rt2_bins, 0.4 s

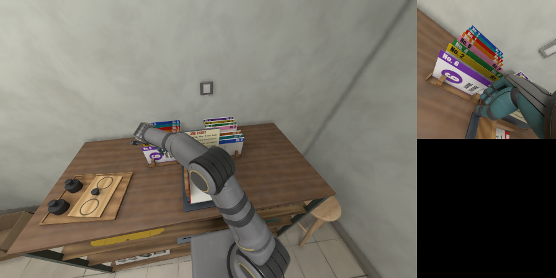R 531 287 176, -9 2 -100, 94 -32 -9, 12, tips 12 27 104, 18 52 105, 3 52 105. Base. Camera 22 146 695, 73 -13 -67, -17 -99 0

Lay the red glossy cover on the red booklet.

0 170 139 134 120 101 173 216 128 128 128 128 128 128 128 128 128 128 128 128
